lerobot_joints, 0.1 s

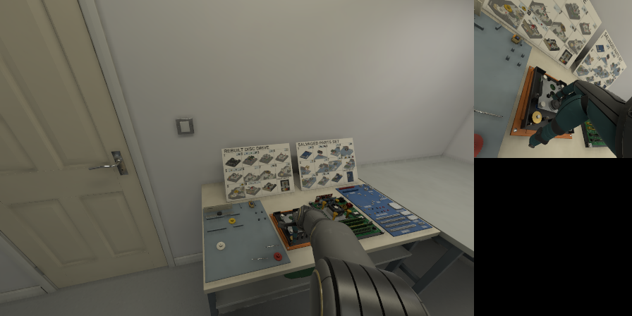R joints 53 -5 25 130 8 18 -7, 417 -168 73, 0 0 -100, 89 -45 0, 54, tips 13 -8 104, 12 81 106, 5 36 62. Torso joints 427. Base. Camera 29 141 629, 87 -16 -46, -18 -98 0
{"j1.pos": 52.8, "j2.pos": -4.8, "j3.pos": 24.9, "j4.pos": 129.5, "j5.pos": 7.6, "j6.pos": 17.8, "j7.pos": -7.0, "grip.pos": 67, "thumb_x.pos": 13.0, "thumb_y.pos": -7.6, "thumb_z.pos": 104.1, "index_x.pos": 12.5, "index_y.pos": 80.7, "index_z.pos": 106.1, "middle_x.pos": 5.1, "middle_y.pos": 36.5, "middle_z.pos": 62.3, "t1.pos": 427.1, "forward.pos": 0.0, "left.pos": 0.0, "turn_left.pos": 0.0}

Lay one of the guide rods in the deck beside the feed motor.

{"j1.pos": 44.9, "j2.pos": -9.2, "j3.pos": 20.2, "j4.pos": 133.2, "j5.pos": 21.7, "j6.pos": 19.6, "j7.pos": -24.8, "grip.pos": 48, "thumb_x.pos": 12.0, "thumb_y.pos": 4.4, "thumb_z.pos": 96.1, "index_x.pos": 12.5, "index_y.pos": 71.7, "index_z.pos": 94.1, "middle_x.pos": 5.0, "middle_y.pos": 36.4, "middle_z.pos": 62.9, "t1.pos": 427.1, "forward.pos": 0.0, "left.pos": -0.1, "turn_left.pos": 0.0}
